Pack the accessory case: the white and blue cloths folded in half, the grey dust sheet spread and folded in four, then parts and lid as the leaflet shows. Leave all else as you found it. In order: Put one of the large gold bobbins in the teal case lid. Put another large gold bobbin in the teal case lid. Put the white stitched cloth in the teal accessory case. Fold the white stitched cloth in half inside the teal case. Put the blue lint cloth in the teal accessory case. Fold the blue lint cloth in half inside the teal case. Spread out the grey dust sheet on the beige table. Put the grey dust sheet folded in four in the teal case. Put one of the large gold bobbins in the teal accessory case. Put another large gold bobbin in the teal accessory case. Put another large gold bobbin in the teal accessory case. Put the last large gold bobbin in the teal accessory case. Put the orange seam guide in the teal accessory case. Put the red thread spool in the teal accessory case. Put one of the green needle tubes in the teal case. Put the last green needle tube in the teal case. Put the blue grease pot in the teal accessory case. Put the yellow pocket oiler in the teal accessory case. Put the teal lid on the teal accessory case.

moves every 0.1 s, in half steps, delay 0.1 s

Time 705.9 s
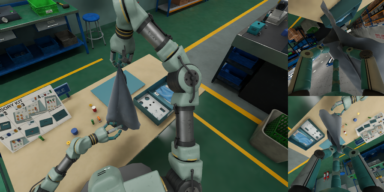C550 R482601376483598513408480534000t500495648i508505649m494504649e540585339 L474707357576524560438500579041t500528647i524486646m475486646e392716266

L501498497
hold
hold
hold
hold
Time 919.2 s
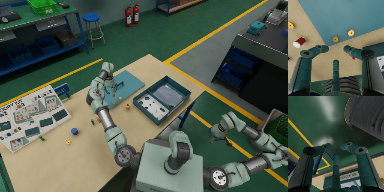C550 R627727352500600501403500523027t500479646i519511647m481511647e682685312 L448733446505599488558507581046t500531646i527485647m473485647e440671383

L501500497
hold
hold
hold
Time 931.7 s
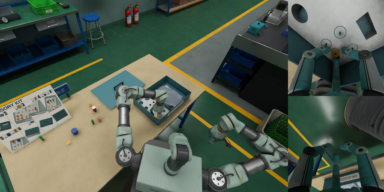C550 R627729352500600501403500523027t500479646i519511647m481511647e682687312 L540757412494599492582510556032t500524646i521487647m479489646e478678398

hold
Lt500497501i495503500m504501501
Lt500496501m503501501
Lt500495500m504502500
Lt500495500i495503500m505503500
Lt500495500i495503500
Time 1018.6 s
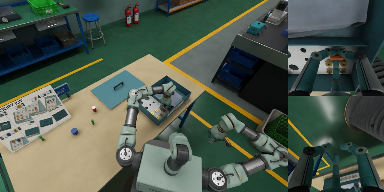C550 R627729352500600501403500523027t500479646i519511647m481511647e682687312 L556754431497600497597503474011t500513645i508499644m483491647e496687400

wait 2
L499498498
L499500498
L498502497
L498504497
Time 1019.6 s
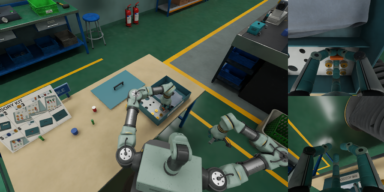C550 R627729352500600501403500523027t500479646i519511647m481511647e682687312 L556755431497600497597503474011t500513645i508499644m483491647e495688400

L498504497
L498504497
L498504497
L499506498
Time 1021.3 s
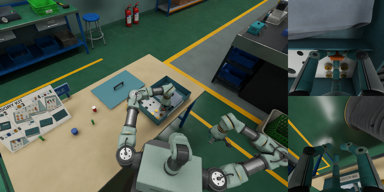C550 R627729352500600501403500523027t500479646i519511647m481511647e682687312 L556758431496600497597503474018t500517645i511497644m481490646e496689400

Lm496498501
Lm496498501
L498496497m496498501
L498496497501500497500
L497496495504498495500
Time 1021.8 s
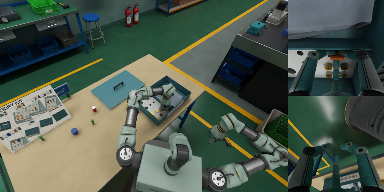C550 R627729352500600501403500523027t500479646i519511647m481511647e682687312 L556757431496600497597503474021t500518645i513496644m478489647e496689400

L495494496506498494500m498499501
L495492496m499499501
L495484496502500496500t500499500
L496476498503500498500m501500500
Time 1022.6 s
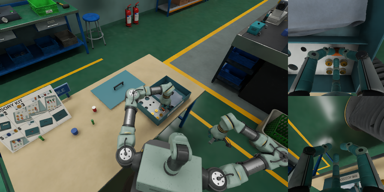C550 R627729352500600501403500523027t500479646i519511647m481511647e682687312 L555752431500600500597500475020t500517645i513496644m478489647e492687400

L498470497t500503501i504495502m502501499
L498480497t500503501i505495502m502500499
Lt500502501
Li502498501m501500500
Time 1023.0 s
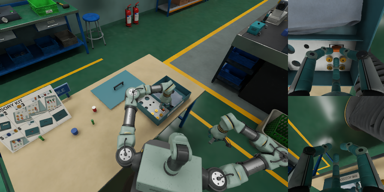C550 R627729352500600501403500523027t500479646i519511647m481511647e682687312 L555748430500600500597500475024t500520646i517491646m481489647e492683400

Lt500501501
L497498499
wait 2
L496496498
L493494497
L488484496500498500500
L481472496500496500500t500504500i504497500m497498500
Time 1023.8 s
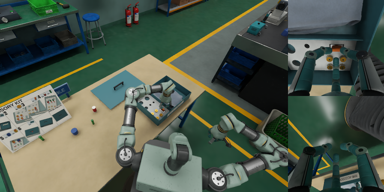C550 R627729352500600501403500523027t500479646i519511647m481511647e682687312 L555748430500600500597500475026t500521647i518490646m481490647e491683400

L470456493500494500500t500511500i510494500m491494500
L457446492499492498500
L441442490499488498500
L428446487500486500500
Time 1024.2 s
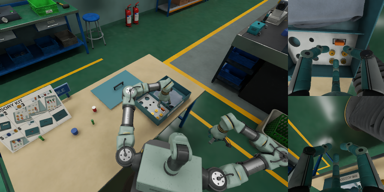C550 R627729352500600501403500523027t500479646i519511647m481511647e682687312 L550741430500600500598500479045t500531647i526485646m474485647e487679399

L409458484500482500500
L394468482500480500500
L381476481500478500500
L376480480500478500500
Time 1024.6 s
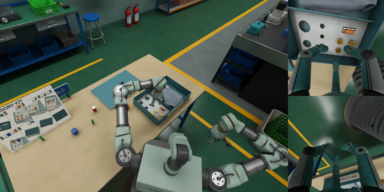C550 R627729352500600501403500523027t500479646i519511647m481511647e682687312 L535734428500600501599500489048t500532647i528484646m473484647e474675397

L374482481498476501500
L374484481498476501500e399508460
L373488484498476501500e403508455
L373490484500476500500
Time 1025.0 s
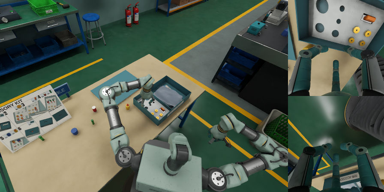C550 R627729352500600501403500523027t500479646i519511647m481511647e682687312 L514731425500600500600500503048t500532647i528484646m472484647e455674391

L371496487500474500500
L369500489500474500500
L367504492498472501500
L367506492498472501500
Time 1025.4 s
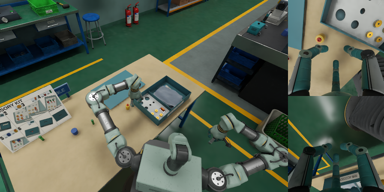C550 R627729352500600501403500523027t500479646i519511647m481511647e682687312 L492731424501600500598499517048t500532647i528484646m472484647e438675382

L367506492500472500500
L369506491500474500500
L369504491501474502500
L369506491499472503500
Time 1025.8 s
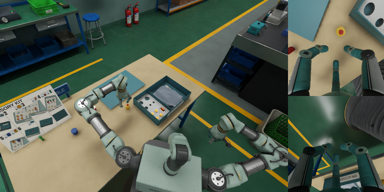C550 R627729352500600501403500523027t500479646i519511647m481511647e682687312 L470732424501600500594499533048t500532647i528484646m473484647e425678372

L367506492501472502500
L369506491500472500500
L369506491500472500500
L370504493500472500500
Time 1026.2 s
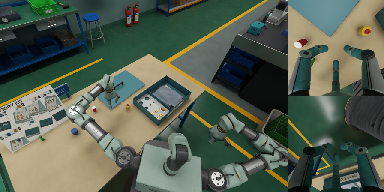C550 R627729352500600501403500523027t500479646i519511647m481511647e682687312 L448734423501600500588499548048t500532647i528484646m473484647e416682362

L373506494499474503500
L380510494499476503500
L397518495501478502500
L412524497500480500500
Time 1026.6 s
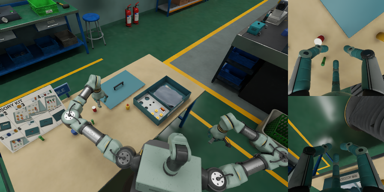C550 R627729352500600501403500523027t500479646i519511647m481511647e682687312 L427736423500600500580500560048t500532647i528484646m473484647e411684355

L428532499501484502500
L441534500501486502500
L455532500501490502500
L467524500500492500500
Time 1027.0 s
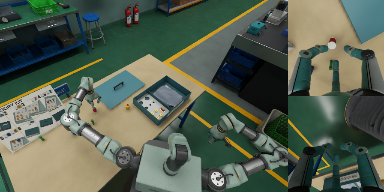C550 R627729352500600501403500523027t500479646i519511647m481511647e682687312 L414741423500600500574500568048t500532647i528484646m473484647e410687353

L480514498
hold
L498500497501498502500
hold
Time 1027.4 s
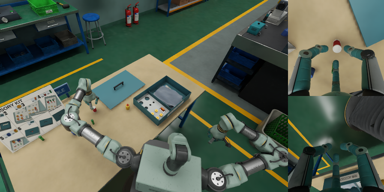C550 R627729352500600501403500523027t500479646i519511647m481511647e682687312 L411744423501600500572500570048t500532647i528484646m473484647e410688353

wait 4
L503496498
hold
hold
hold
L503498498t500499500m500501500
L503502498t500495499i495502499m505503499
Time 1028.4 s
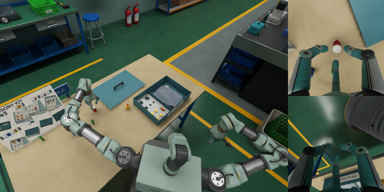C550 R627729352500600501403500523027t500479646i519511647m481511647e682687312 L411745423500600500571500570048t500532647i528484646m473484647e409688353

L505512497t500498500i498501500m502501500
L505520497t500496499i496502499m504502499
L507528496t500501500i501500500m499500500
L508530497
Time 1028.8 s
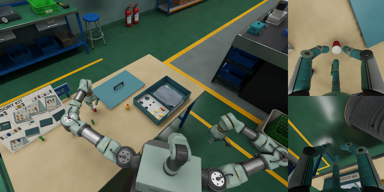C550 R627729352500600501403500523027t500479646i519511647m481511647e682687312 L411747423500600500571500570040t500528646i524486646m476486646e409689352

L508526497i502499501
L505522497
L502516496
L501514497
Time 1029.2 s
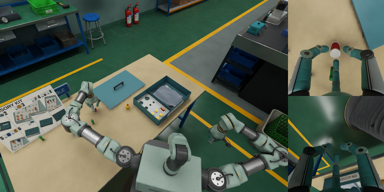C550 R627729352500600501403500523027t500479646i519511647m481511647e682687312 L412752423500600500571500570043t500530646i526485647m474486646e409690352

L501508497
L502504499
L502500499
hold
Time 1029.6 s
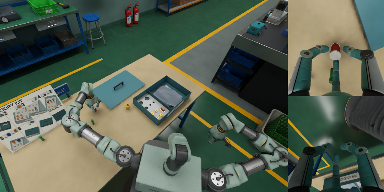C550 R627729352500600501403500523027t500479646i519511647m481511647e682687312 L412754423500600500571500570044t500530646i526485647m474486646e409691352

hold
Lt500496500i496502500m503501500
Lm504502500
Lt500496500i495503500
Lt500496500i495503500m504502500
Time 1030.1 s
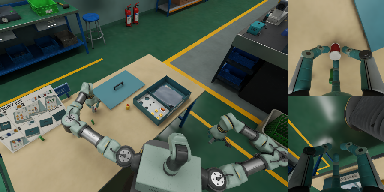C550 R627729352500600501403500523027t500479646i519511647m481511647e682687312 L412754423500600500571500570037t500526646i523487647m477487646e409691352

Lt500496500i495503500m504502500
Lt500496500i495503500
Lt500496500i495503500m504502500
Lt500496500i495503499m503502500
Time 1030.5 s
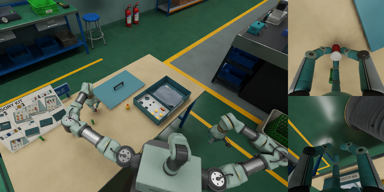C550 R627729352500600501403500523027t500479646i519511647m481511647e682687312 L412754423500600500571500570027t500522646i518490647m481489646e409691352

Lt500501500i500500499m504502500
Lt500497499i495503498m503502499
Lt500494497i491505496m506504497
Lt500495498i493504497m503502498
Li495503498
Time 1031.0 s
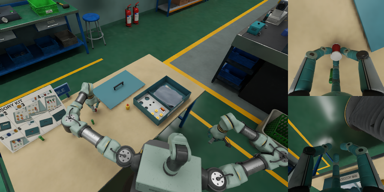C550 R627729352500600501403500523027t500479646i519511647m481511647e682687312 L412754423500600500571500570024t500521647i517490647m482490647e409691352

Li495504498m504502498
hold
hold
hold
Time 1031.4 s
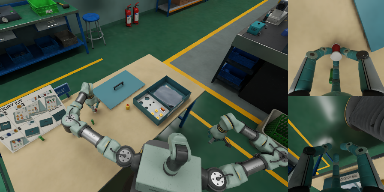C550 R627729352500600501403500523027t500479646i519511647m481511647e682687312 L412754423500600500571500570024t500521646i517490647m482490646e409691352

L501494497
L501488497
L501482497
L503474498
L506468501
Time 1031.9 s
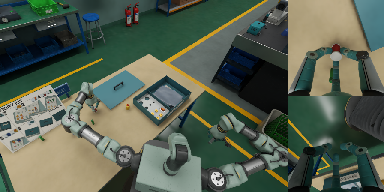C550 R627729352500600501403500523027t500479646i519511647m481511647e682687312 L412753423500600500571500570024t500521646i517490647m482490646e409691352

L516456506
L527446513
L542436521
L552430526
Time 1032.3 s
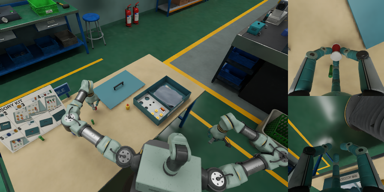C550 R627729352500600501403500523027t500479646i519511647m481511647e682687312 L414747424500600500571500570024t500521646i517490647m482490646e410689353

L563430528e529460541
L574436526
L592448525
L608460521
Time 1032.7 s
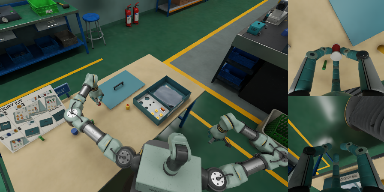C550 R627729352500600501403500523027t500479646i519511647m481511647e682687312 L424737429500600500571500570024t500521646i517490647m482490646e414684359

L619468519
L623474519
L625476517i496505497
L625476517
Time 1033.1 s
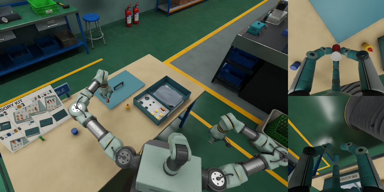C550 R627729352500600500403500523027t500479646i519511647m481511647e682687312 L442731432500600500571500570024t500521646i517490647m482490646e419680366

L625476517
L625476517
L625480513
L622484510
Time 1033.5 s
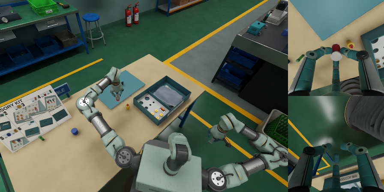C550 R627729352500600501403500523027t500479646i519511647m481511647e682687312 L463727435500600500571500570024t500521646i517491646m483490646e428676374

L619490505
L616496500
L614502496
L613506494
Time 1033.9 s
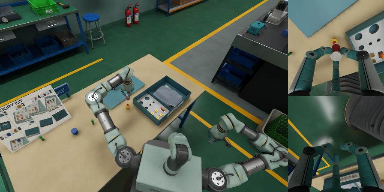C550 R627729352500600501403500523027t500479646i519511647m481511647e682687312 L484726436500600500571500570024t500521646i517491646m483490646e439675382

L613504494
L610508494
L603514491
L592524491
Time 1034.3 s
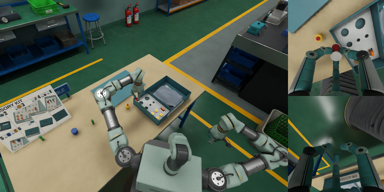C550 R627729352500600501403500523027t500479646i519511647m481511647e682687312 L503727436500600500571500570024t500521646i517491646m483490646e450675389

L575538488i495503498
L559546488
L538552490
L523548492
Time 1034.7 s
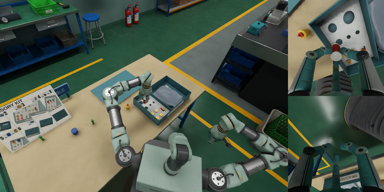C550 R627729352500600501403500523027t500479646i519511647m481511647e682687312 L517733434500600500571500570024t500521646i517490646m483490646e459678394

L511544495
L504540495
L501534497
L499528498
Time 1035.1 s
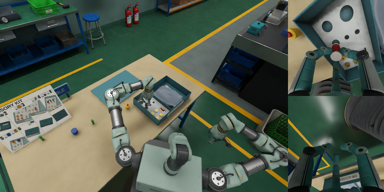C550 R627729352500600501403500523027t500479646i519511647m481511647e682687312 L520741433500600500571500570024t500521646i517490647m483490646e461683395

L499518498
L499510498
hold
hold
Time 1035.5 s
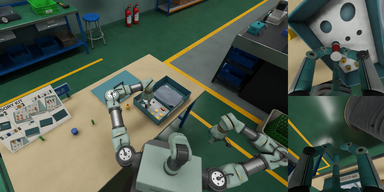C550 R627729352500600501403500523027t500479646i519511647m481511647e682687312 L520745433500600500571500570024t500521646i517490647m483490646e460686395

hold
hold
hold
L496498498
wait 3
L497500499
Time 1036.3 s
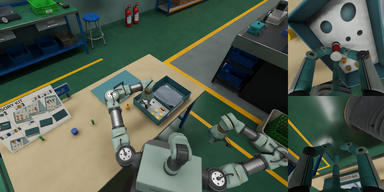C550 R627729352500600501403500523027t500479646i519511647m481511647e682687312 L520745433500600500571500570024t500521646i517490647m483490646e460686395

L497502499
L496506498
L496508498
L498510497
L498508497
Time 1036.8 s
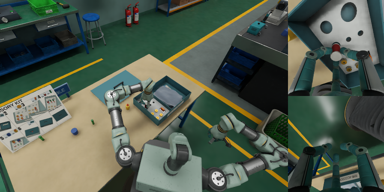C550 R627729352500600501403500523027t500479646i519511647m481511647e682687312 L520747433500600500571500570024t500521646i517490647m483490646e460687395

L499508498
L499506498
L499506498
L499506498
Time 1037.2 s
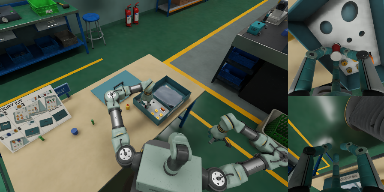C550 R627729352500600501403500523027t500479646i519511647m481511647e682687312 L520748433500600500571500570024t500521646i517490647m483490646e460688395

L499504498
L499502498
L499500498
hold
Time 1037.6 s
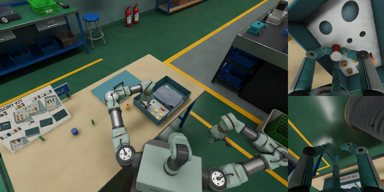C550 R627729352500600501403500523027t500479646i519511647m481511647e682687312 L520750433500600500571500570024t500521646i517490647m483490646e460688395

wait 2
L498498497
L498500497
L498504497
L499506498
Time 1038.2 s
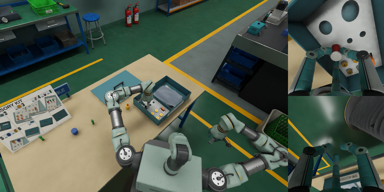C550 R627729352500600501403500523027t500479646i519511647m481511647e682687312 L520750433500600500571500570024t500521646i517490647m483490646e460689395

L499506498
L499506498
L499506498
L499508498
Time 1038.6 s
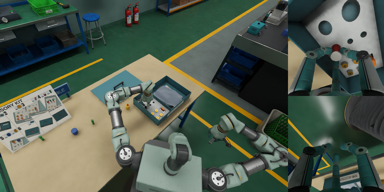C550 R627729352500600501403500523027t500479646i519511647m481511647e682687312 L520751433500600500571500570024t500521646i517490647m483490646e460689395

L499508498
L499508498
hold
L499502498
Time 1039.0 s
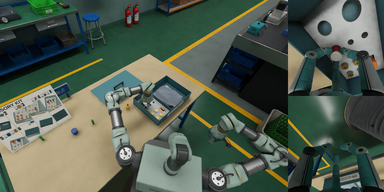C550 R627729352500600501403500523027t500479646i519511647m481511647e682687312 L520753433500600500571500570024t500521646i517490647m483490646e460690395

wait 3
L499500498
hold
hold
Lt500498499i498502499m502502499
Lt500501500i500501500m500501500
L499500498t500502500i501499500m499499500
Lt500503500i502499500m497498500
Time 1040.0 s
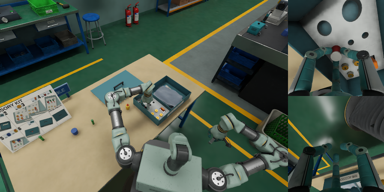C550 R627729352500600501403500523027t500479646i519511647m481511647e682687312 L520753433500600500571500570026t500522646i518490647m482490646e460691395

Lt500504500i503498500m496498500
Lt500505500i506497500m495497500
hold
hold
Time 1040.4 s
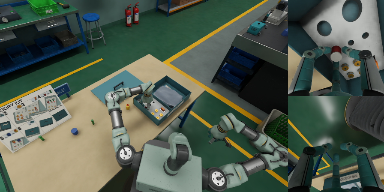C550 R627729352500600501403500523027t500479646i519511647m481511647e682687312 L520754433500600500571500570036t500527646i522487647m478487646e460691396

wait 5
L501496497
L501494497
L502490496
L501484497
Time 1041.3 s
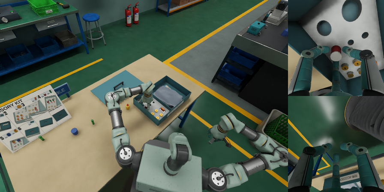C550 R627729352500600501403500523027t500479646i519511647m481511647e682687312 L520753433500600500571500570039t500528646i524486647m476486646e460691396

L500474496
L498466497
L498462497
L499464498
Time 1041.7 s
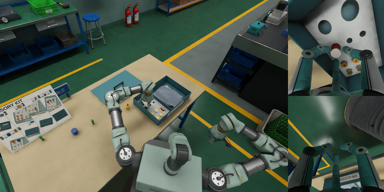C550 R627729352500600501403500523027t500479646i519511647m481511647e682687312 L520750433500600500571500570039t500528646i524486647m476486646e460689395

L500472500
L499480498
hold
hold
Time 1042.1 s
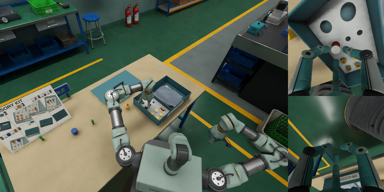C550 R627729352500600501403500523027t500479646i519511647m481511647e682687312 L520745433500600500571500570039t500528646i524486647m476486646e460686395

hold
L499498498
hold
Lt500497500i497501500m502501500
L499496498t500497499i495502498m504502499
L498492497t500498500i498501500m502501500
L492482495t500498499i497502499m503502499
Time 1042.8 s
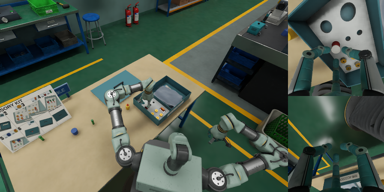C550 R627729352500600501403500523027t500479646i519511647m481511647e682687312 L520745433500600500571500570034t500525646i521488646m478487646e460686395

L487470491t500501501i501500501m499499501
L475456487t500498499i497502499m503502499
L463448479t500500501i501499501m499500501
L442450468
